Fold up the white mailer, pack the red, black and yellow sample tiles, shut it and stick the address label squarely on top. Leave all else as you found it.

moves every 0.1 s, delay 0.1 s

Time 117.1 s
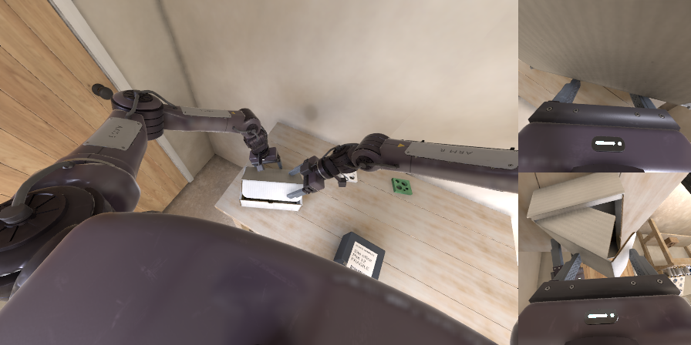C560 R528644320439579503484491402090e609544267 L513669352531595498405531508090e432568324

R500513507505500499500
R500512507505500499500
R500512506506501499500
R500511503508501499500e504515495
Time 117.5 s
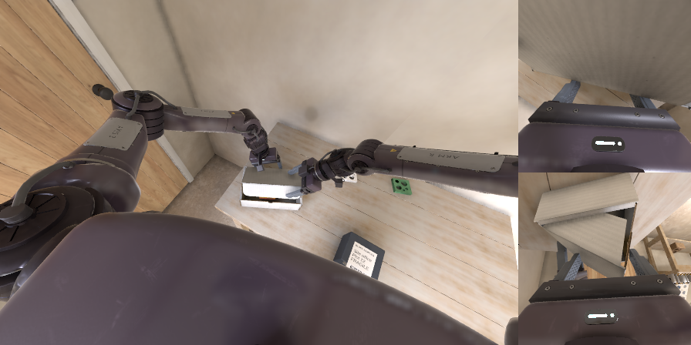C560 R528650323440579509484499401091e608547268 L513669352531595498405531508090e432567324

R500511499510500499500e507517492
R500510497509500499500e507514491
R500509495507500500500e504509495
R500508493505500500500e502507497
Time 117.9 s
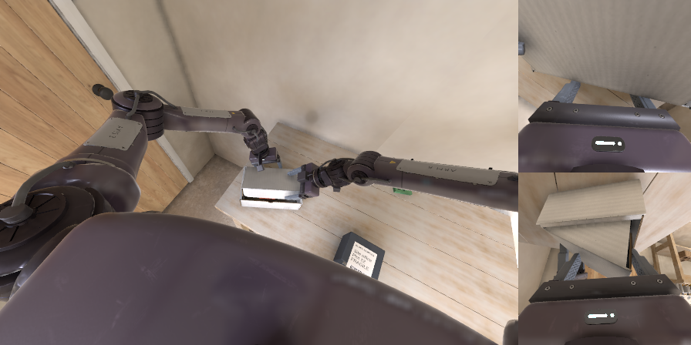C560 R528654323441578519484512402091e610553265 L513669352531595498405531508090e432567324

R500508492
R500507491500501500500
R500508490497499499517
R502508487487493496500
